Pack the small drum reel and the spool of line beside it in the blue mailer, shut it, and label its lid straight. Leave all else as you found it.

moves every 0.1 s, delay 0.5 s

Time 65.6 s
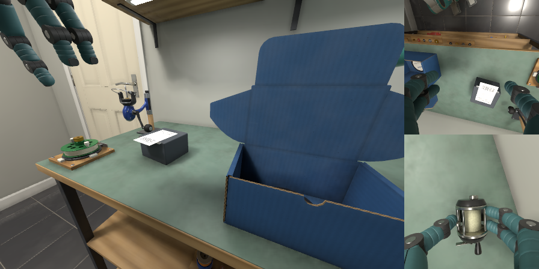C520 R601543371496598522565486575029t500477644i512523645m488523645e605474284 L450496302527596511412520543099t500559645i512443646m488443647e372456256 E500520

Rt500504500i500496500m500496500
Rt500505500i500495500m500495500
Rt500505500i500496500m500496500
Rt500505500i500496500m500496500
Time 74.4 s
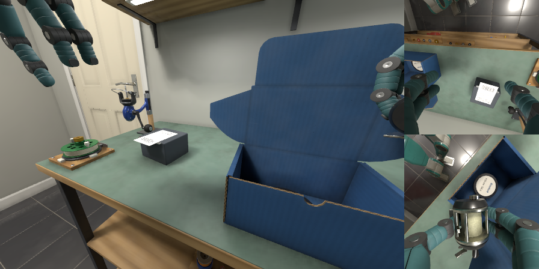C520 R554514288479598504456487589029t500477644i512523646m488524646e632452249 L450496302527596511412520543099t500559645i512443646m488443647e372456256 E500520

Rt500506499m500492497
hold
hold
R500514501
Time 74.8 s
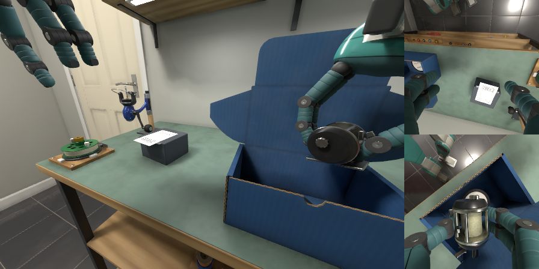C520 R542522293478598500444487582029t500477644i512523646m488524646e623458266 L450496302527596511412520543099t500559645i512443646m488443647e372456256 E500520

R500529503
R500536503500500501500
R500536502
R500530501
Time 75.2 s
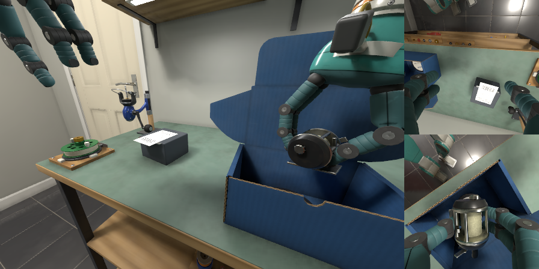C520 R539524294478598501442487581029t500477645i512523646m488523646e622459268 L450496301527596511412520543099t500559645i512443646m488443647e372456256 E500520

R500522501
R500517500
R500514500
R500507500
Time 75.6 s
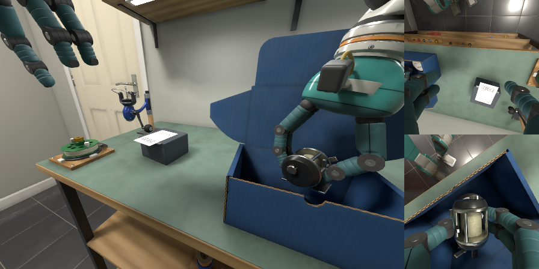C520 R539538295478597500442486581029t500477645i512523646m488523646e621467269 L450496301527596511412520543099t500559645i512443646m488443647e372456256 E500520

hold
R500502500
hold
R500502500t500504500i500495499m500495499
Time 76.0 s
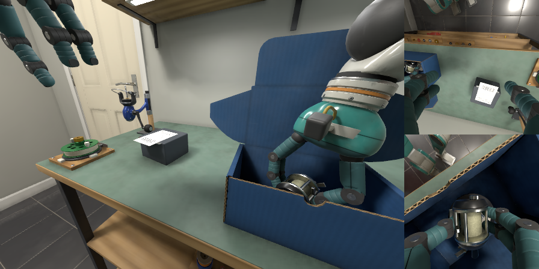C520 R539546295478597501442486581029t500477645i512523646m488523646e621472270 L450496301527596511412520543099t500559645i512443646m488443647e372456256 E500520

Rt500501500i500498500m500498500
R500501500t500499500i500501500m500501500
Rt500498500i500502500m500502500
Rt500496500i500504500m500503500
Rt500495500i500505500m500504500
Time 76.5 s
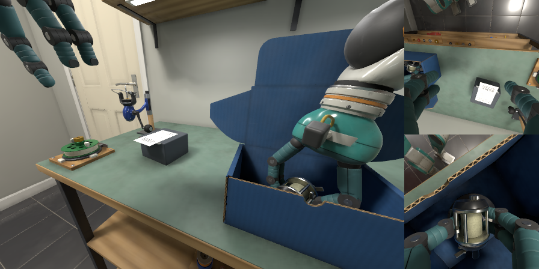C520 R539547295477597501442486580028t500478644i512522646m488523646e621472270 L450496301527596511412520543099t500559645i512443646m488443647e372456257 E500520

Rt500485501i500516501m500514500
Rt500480500i500521500m500520500
Rt500481501i500516501m500514501
Rt500492500i500507500m500506500
R500498500t500500501
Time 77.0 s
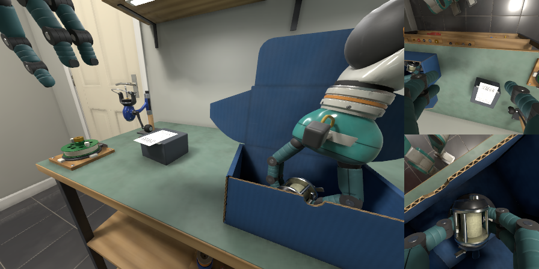C520 R539547295478597501442486581034t500474644i512524646m488526646e621472270 L450496301527596511412520543099t500559645i512443646m488443647e372456256 E500520

R500490500500499500500i500499500m500499500e500491500
R500480500i500499500
R501473499
R501469498
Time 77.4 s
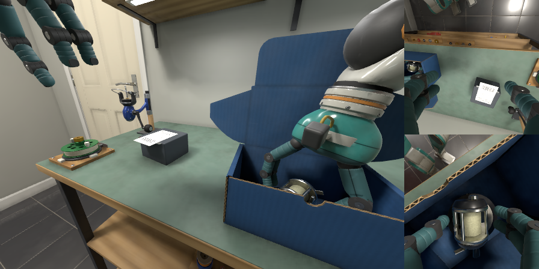C520 R539547295478597501442486581070t500455645i512542646m488542646e621472270 L450496301527596511412520543099t500559645i512443646m488443647e372456256 E500520

R501462498
R502458497
R502463497
R502471498
